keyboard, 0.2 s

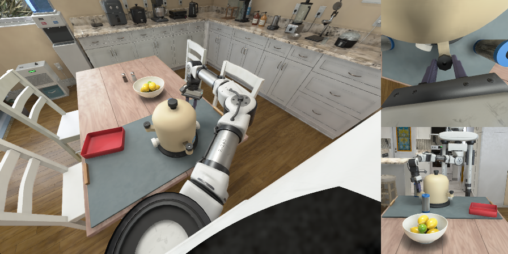R 1 502 591, -9 98 -18, -91 0 42, 35. Base. Head -27 49. Camera 654, 0 75 66, 100 0 0

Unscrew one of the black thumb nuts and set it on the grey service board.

> r4 x8
